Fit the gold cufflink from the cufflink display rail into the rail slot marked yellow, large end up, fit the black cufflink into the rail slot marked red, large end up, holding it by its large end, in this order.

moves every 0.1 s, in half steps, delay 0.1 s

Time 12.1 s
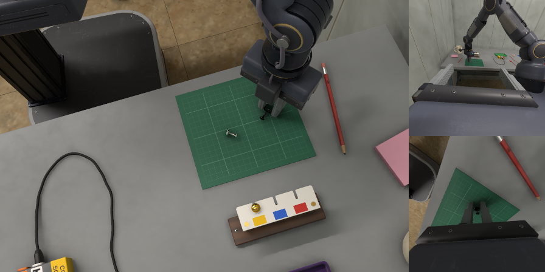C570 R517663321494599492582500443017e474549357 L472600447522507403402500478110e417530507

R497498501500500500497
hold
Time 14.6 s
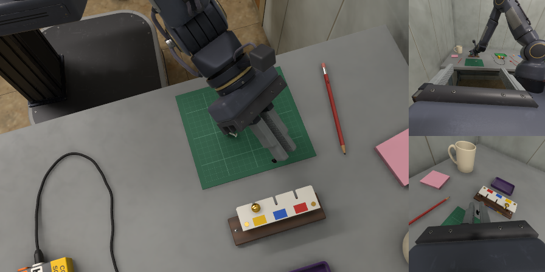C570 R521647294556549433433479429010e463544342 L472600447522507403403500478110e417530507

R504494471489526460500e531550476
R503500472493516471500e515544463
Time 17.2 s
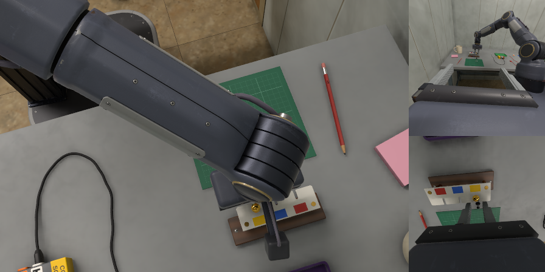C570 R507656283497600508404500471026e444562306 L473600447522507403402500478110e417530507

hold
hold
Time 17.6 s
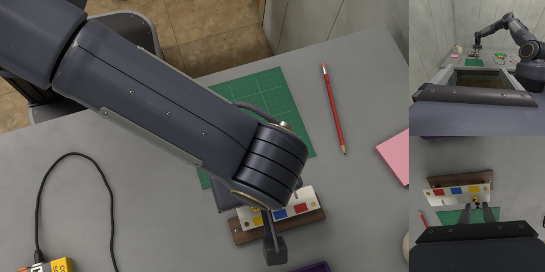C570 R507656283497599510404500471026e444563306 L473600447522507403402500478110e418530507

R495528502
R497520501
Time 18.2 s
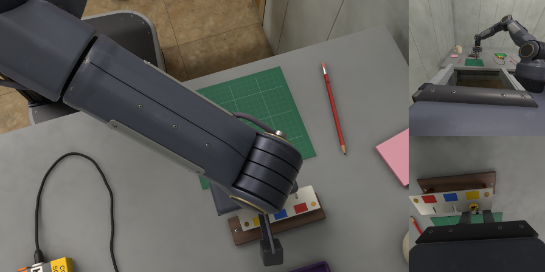C570 R506663283497599510404500471023e445567304 L472600447522507403402500478110e417530507

R497498501500500500497
hold
hold
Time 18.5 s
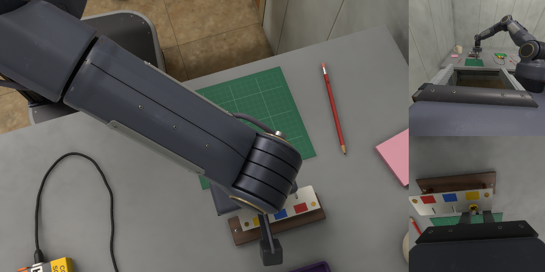C570 R506663283497599510404500471023e445567304 L472600447522507403402500478110e417530507

hold
R499498502500500500497
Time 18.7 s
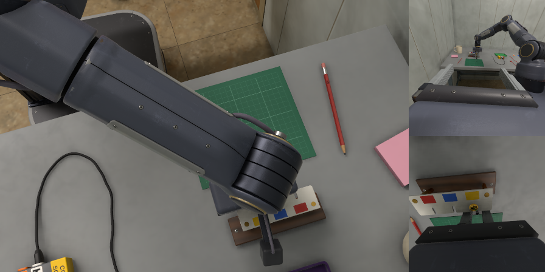C570 R506663283497599510404500471020e445567304 L472600447522507403402500478110e418530507

hold
R497498501500500500497
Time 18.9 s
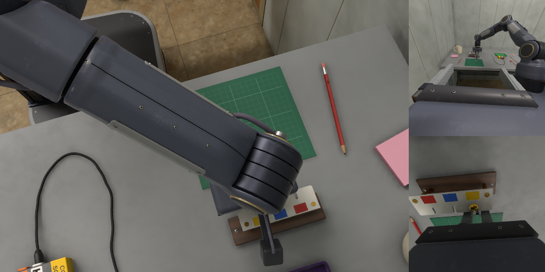C570 R506663283497599510404500471017e445567304 L472600447522507403402500478110e418530507

hold
R497498501500500500497
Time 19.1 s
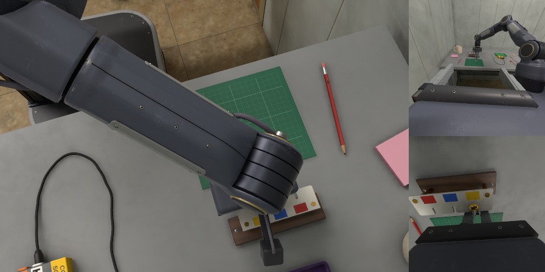C570 R506663283497599510404500471014e445567304 L472600447522507403402500478110e418530507

hold
R499498502498500499497
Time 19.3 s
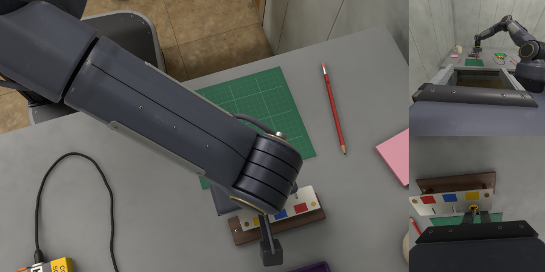C570 R506663283497599510404500471013e445567304 L472600447522507403402500478110e418530507

hold
hold
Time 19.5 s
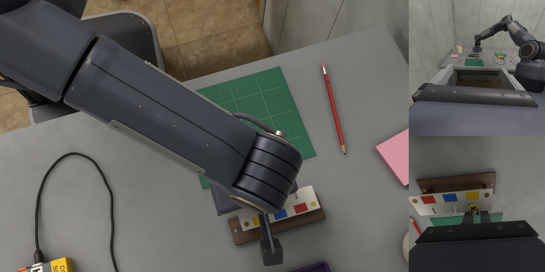C570 R506663283497599510404500471013e445567304 L472600447522507403402500478110e418530507

hold
R497472501
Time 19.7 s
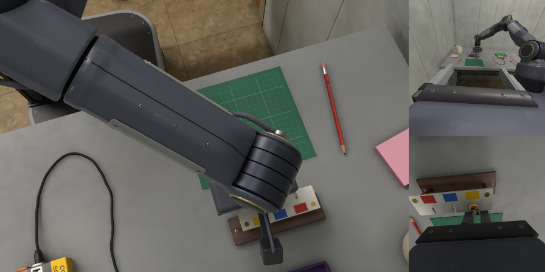C570 R506663283497600510404500471013e445567304 L472600447522507403402500478110e418530507

R499450502
R502442501489498499500
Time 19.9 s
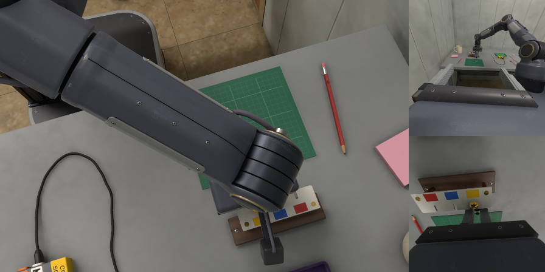C570 R506660283497600509404500471013e445566305 L473600447522507403402500478110e418530507

R507454504475496500500
R514468507454492501500
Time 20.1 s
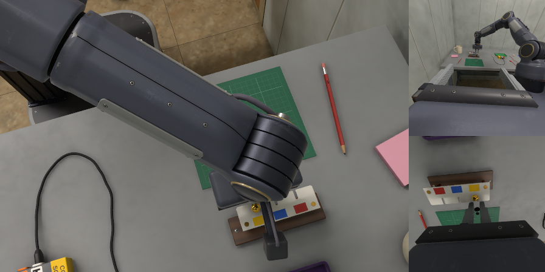C570 R507654283497600504405499470013e444562307 L472600447522507403402500478110e418530507

R522480509436488500500
R524484510428488496500
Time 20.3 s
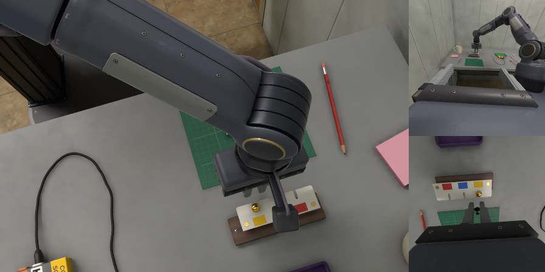C570 R509652284497599485406492468013e445556311 L472600447522507403403500478110e418530507

R527482510425486488500
R529482509427482480500e540472562
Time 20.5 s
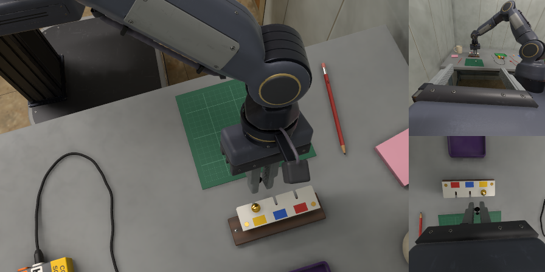C570 R512651284500591459407485467013e449551318 L473600447522507403402500478110e418530507

R529484509433480473500
R528486510440478464500
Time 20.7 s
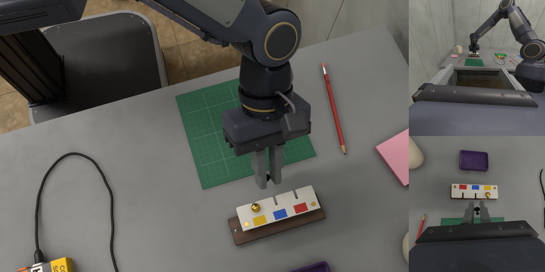C570 R515649285511577437408484464013e453547325 L472600447522507403402500478110e418530507

R524486510449476459500
R523486508455476461500
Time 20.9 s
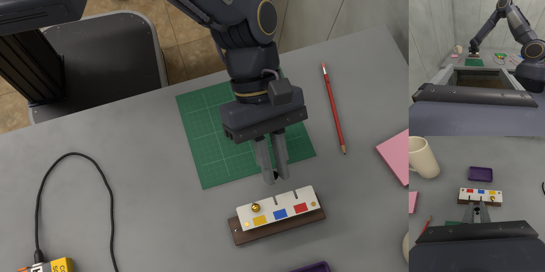C570 R518648286526561425409488460013e457547329 L473600447522507403402500478110e417530507

R526488507459476458500
R522494501469482465500
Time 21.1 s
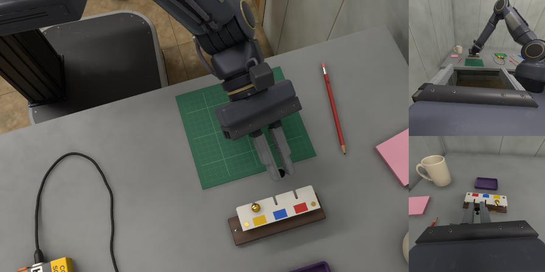C570 R520646287540543419412494453013e461550330 L472600447522507403402500478110e417530507

R515502492480488478500
R510506485489494487500
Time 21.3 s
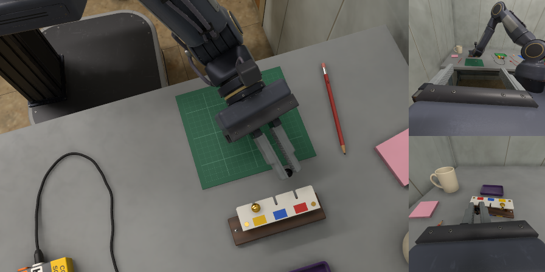C570 R523646287549530418415499448013e464555329 L472600447522507403403500478110e417530507

R504508484
R501504489
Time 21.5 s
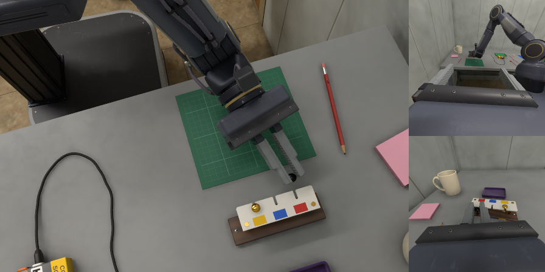C570 R524647285552526418415500447013e466558327 L472600447522507403403500478110e417530507

R500500496
hold
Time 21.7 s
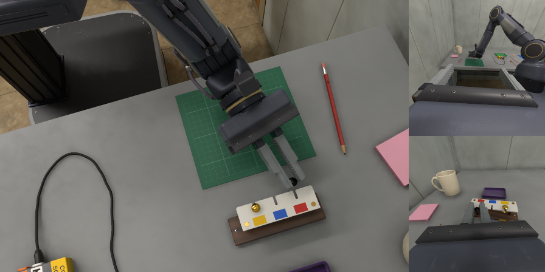C570 R524648284551526418415500447013e466559327 L472600447522507403402500478110e417530507

R497498501
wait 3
R499496502
hold
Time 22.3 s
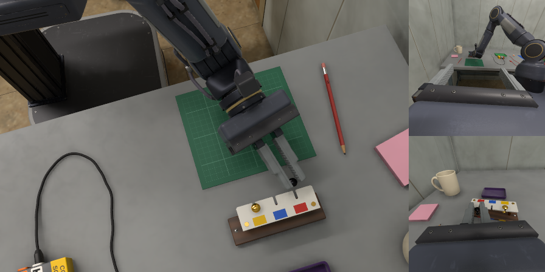C570 R524648284551526418415500447013e466559327 L472600447522507403402500478110e417530507

hold
hold
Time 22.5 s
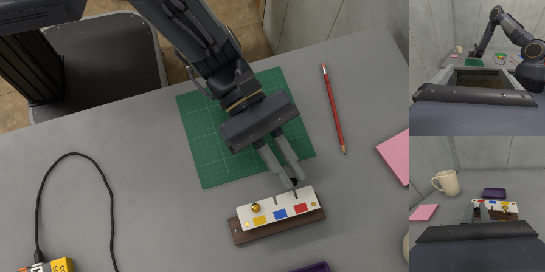C570 R524648284551526418415500447013e466559327 L472600447522507403402500478110e417530507

R497500496
R498500490
R498500487
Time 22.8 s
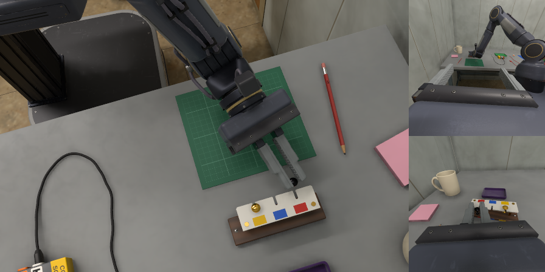C570 R524648284551526418415500447013e466559327 L472600447522507403402500478110e417530507

R499498488
R499498488
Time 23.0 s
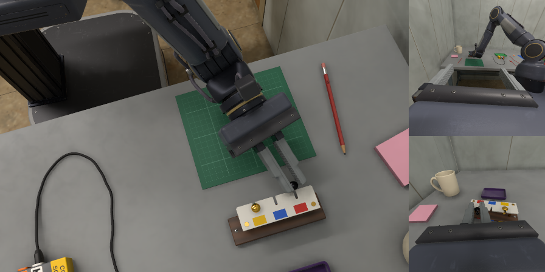C570 R524648282551526418415500447013e466560326 L472600447522507403402500478110e417530507

R502498488
R501498489
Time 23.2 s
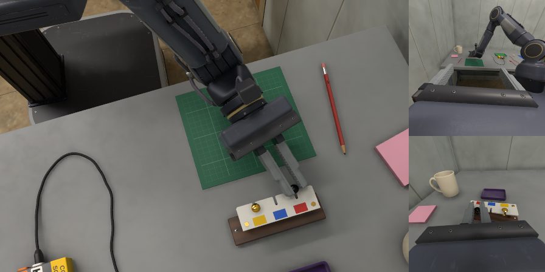C570 R524648281551526418415500447013e466560326 L472600447522507403402500478110e417530507

R500498491
R500498496
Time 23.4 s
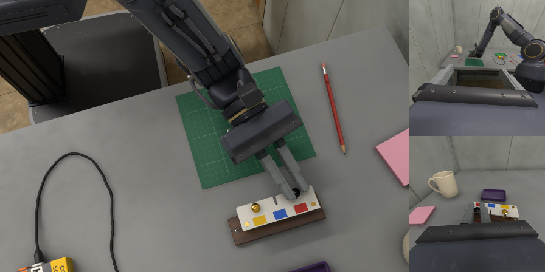C570 R525648280551526418415500447013e466560325 L472600447522507403402500478110e417530507

R499500497
hold
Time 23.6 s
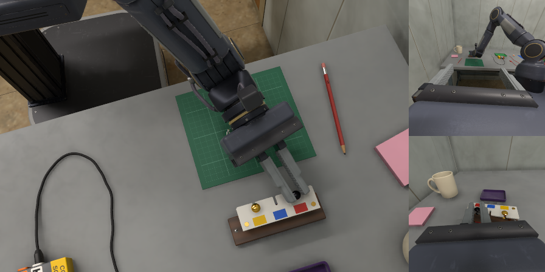C570 R525648279551526418415500447013e466560325 L472600447522507403402500478110e417530507

hold
hold
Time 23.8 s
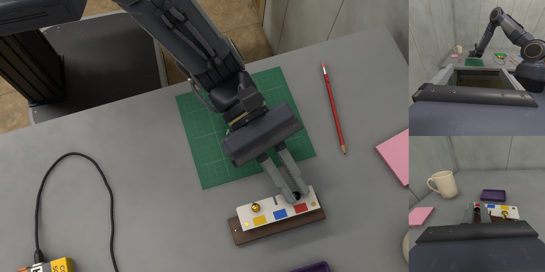C570 R525648279551526418415500447013e466560325 L472600447522507403402500478110e417530507

R499498502500500500509
hold
hold
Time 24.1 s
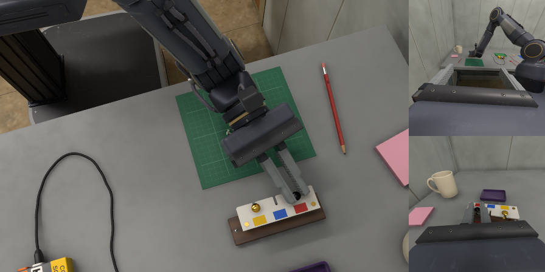C570 R525648279551526418415500447014e466560325 L472600447522507403402500478110e417530507

hold
R496490503
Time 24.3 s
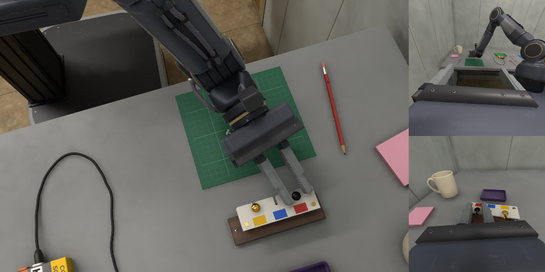C570 R525648279551526418415500447022e466560325 L472600447522507403402500478110e417530507

R494476508
R487462516505500503540
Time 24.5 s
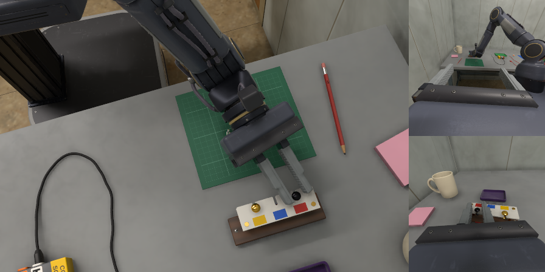C570 R525647279551526418415500447022e465560325 L473600447522507403402500478110e417530507

R482458526511500508540
R477448535519500512540
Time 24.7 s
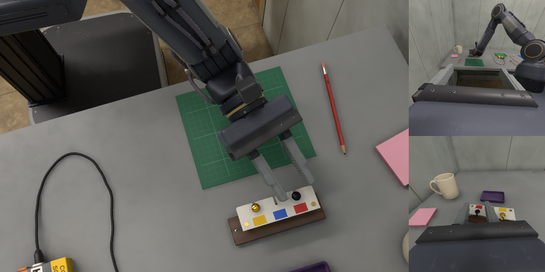C570 R523643281551529419415500447043e463556326 L473600447522507403402500478110e417530507

R473442542526500516540
R474444541526500516540
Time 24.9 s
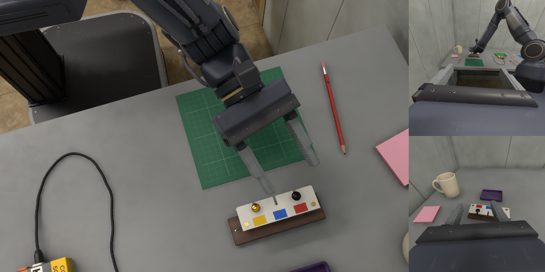C570 R521638285549537421415500447072e458549328 L472600447522507403402500478110e417530507

R479460532519500512531
R489480517511500506500
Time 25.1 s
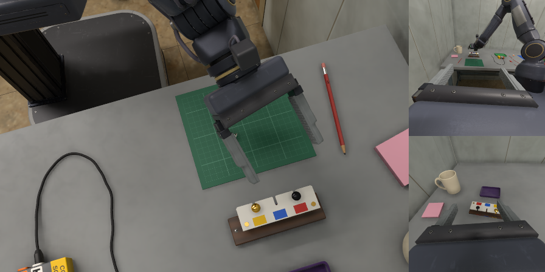C570 R518632289547547425415500447101e450540332 L472600447522507403402500478110e418530507

R494490506
hold
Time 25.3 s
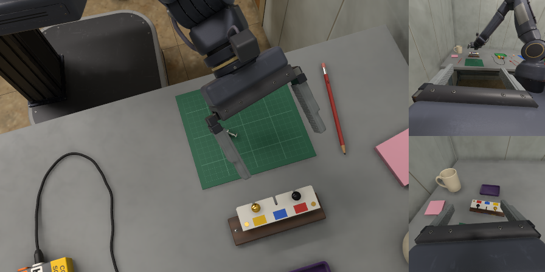C570 R518631291546550427415500447110e447537333 L472600447522507403402500478110e418530507

hold
R498498499500500500500
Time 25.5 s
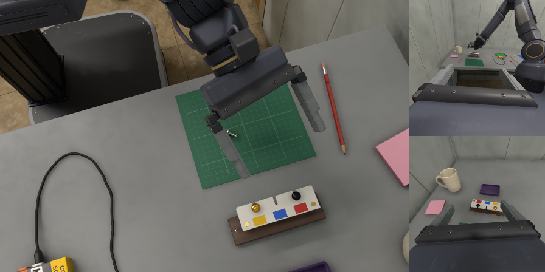C570 R518631291546550427415500447110e447536333 L473600447522507403402500478110e418530507

hold
hold
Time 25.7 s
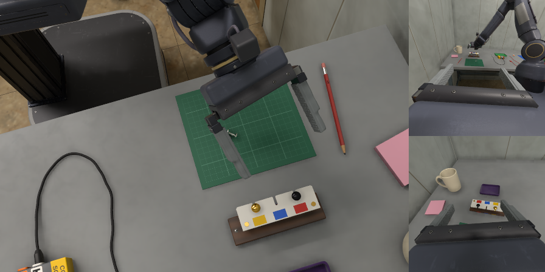C570 R518631291546550427415500447110e447536333 L472600447522507403402500478110e418530507

hold
hold
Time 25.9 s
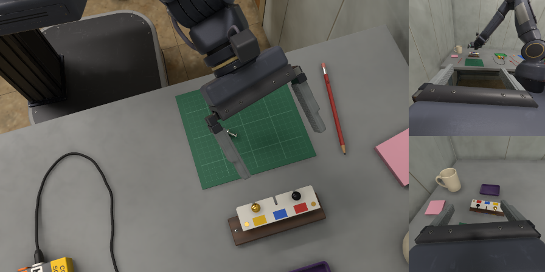C570 R518631290546550427415500447110e447536333 L472600447522507403402500478110e418530507

hold
hold
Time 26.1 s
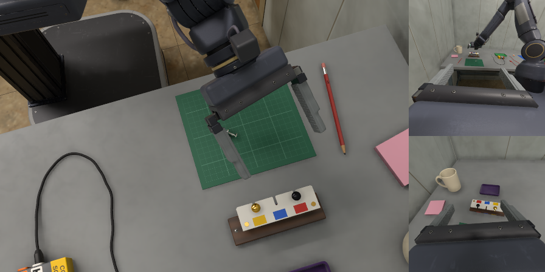C570 R518631290546550427415500447110e447536333 L472600447522507403402500478110e418530507

done
